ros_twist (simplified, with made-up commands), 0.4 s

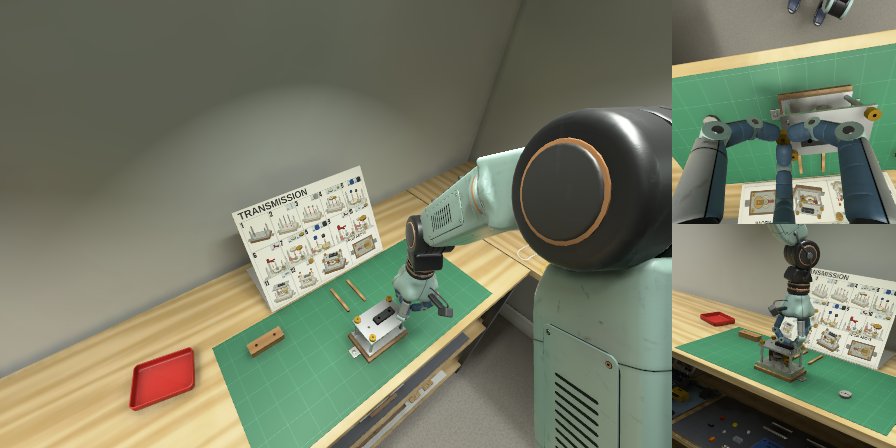R 424 -16 109, 0 0 -100, 16 99 0, 11, tips 0 -14 132, 11 6 132, -11 7 132. Base. Camera 57 201 724, 75 -8 -66, -11 -99 0

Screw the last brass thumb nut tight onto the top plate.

twist: {linear: {x: -0.004, y: 0.009, z: -0.031}, angular: {x: -0.01, y: 0.00, z: 0.22}}
gripper: {position: 0.000}
thumb: {thumb_x: 0.000, thumb_y: 0.003, thumb_z: -0.002}
index: {index_x: 0.000, index_y: 0.000, index_z: 0.000}
middle: {middle_x: 0.000, middle_y: 0.000, middle_z: 0.000}
cmd_vel: {linear: {x: 0.000, y: 0.000}, angular: {z: 0.000}}
